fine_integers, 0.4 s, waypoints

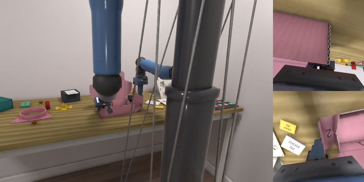R 460 -174 888, 0 -1 -100, 6 100 -1, 0. L 490 112 815, 69 -3 -73, 5 100 1, 13. Base. Camera -452 419 1194, 82 -51 -25, -52 -86 3
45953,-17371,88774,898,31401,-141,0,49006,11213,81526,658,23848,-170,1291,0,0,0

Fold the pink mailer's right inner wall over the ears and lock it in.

48287,-15910,87956,1619,28704,6426,4000,49033,11164,81490,659,23901,-178,0,-3,-10,-5
